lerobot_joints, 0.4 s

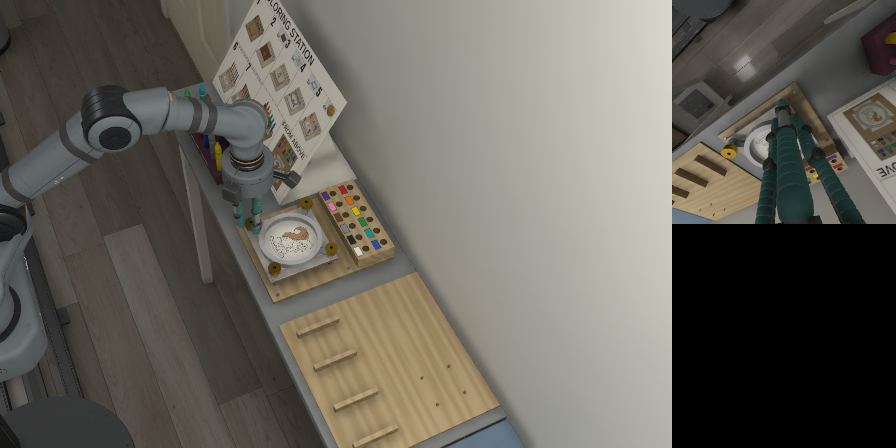R joints -57 64 48 69 -21 76 143, 599 76 917, -1 0 -100, -16 99 0, 25. Torso joints 740. Base. Camera 299 -895 2295, 27 53 -81, 91 -41 4
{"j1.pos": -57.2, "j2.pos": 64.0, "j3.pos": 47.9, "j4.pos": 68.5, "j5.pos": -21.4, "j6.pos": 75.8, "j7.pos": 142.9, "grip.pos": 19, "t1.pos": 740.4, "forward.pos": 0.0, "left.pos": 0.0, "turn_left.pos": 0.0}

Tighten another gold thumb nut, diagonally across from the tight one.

{"j1.pos": -57.3, "j2.pos": 64.2, "j3.pos": 47.7, "j4.pos": 68.7, "j5.pos": -21.4, "j6.pos": 75.7, "j7.pos": 142.8, "grip.pos": 0, "t1.pos": 740.4, "forward.pos": 0.0, "left.pos": 0.0, "turn_left.pos": 0.0}
